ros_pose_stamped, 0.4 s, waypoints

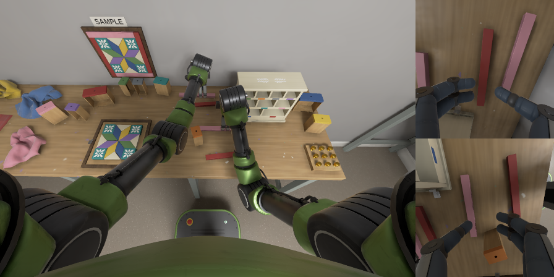R 535 -78 147, 0 1 -100, -100 0 0, 41, tips 0 -30 146, 12 28 146, -12 28 146. L 770 30 99, 0 0 -100, 100 8 0, 30, tips 0 24 130, 12 -23 130, -12 -23 130. Base. Head 0 60. Camera 102 -1 747, 50 0 -87, 0 -100 0
right_pose: {position: {x: 0.5350, y: -0.0779, z: 0.1467}, orientation: {x: -0.707, y: 0.708, z: 0.003, w: 0.001}}
right_gripper: {position: 0.0413}
right_thumb: {thumb_x: 0.0000, thumb_y: -0.0303, thumb_z: 0.1460}
right_index: {index_x: 0.0115, index_y: 0.0282, index_z: 0.1464}
right_middle: {middle_x: -0.0115, middle_y: 0.0279, middle_z: 0.1460}
left_pose: {position: {x: 0.7696, y: 0.0297, z: 0.0994}, orientation: {x: -0.678, y: -0.735, z: 0.001, w: 0.001}}
left_gripper: {position: 0.0298}
left_thumb: {thumb_x: 0.0000, thumb_y: 0.0240, thumb_z: 0.1300}
left_index: {index_x: 0.0115, index_y: -0.0226, index_z: 0.1302}
left_middle: {middle_x: -0.0115, middle_y: -0.0232, middle_z: 0.1301}
base: {forward: 0.0000, left: 0.0000, turn_left: 0.000}
head: {pan: 0.000, tilt: 1.046}

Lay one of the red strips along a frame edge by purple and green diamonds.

right_pose: {position: {x: 0.5350, y: -0.0777, z: 0.1468}, orientation: {x: -0.707, y: 0.708, z: 0.003, w: 0.001}}
right_thumb: {thumb_x: 0.0000, thumb_y: -0.0301, thumb_z: 0.1459}
right_index: {index_x: 0.0115, index_y: 0.0280, index_z: 0.1463}
right_middle: {middle_x: -0.0115, middle_y: 0.0275, middle_z: 0.1459}
left_pose: {position: {x: 0.7684, y: 0.0220, z: 0.0108}, orientation: {x: -0.685, y: -0.729, z: -0.001, w: -0.001}}
left_gripper: {position: 0.0294}
left_thumb: {thumb_x: 0.0000, thumb_y: 0.0235, thumb_z: 0.1292}
left_index: {index_x: 0.0115, index_y: -0.0222, index_z: 0.1296}
left_middle: {middle_x: -0.0115, middle_y: -0.0226, middle_z: 0.1295}
head: {pan: 0.003, tilt: 1.046}
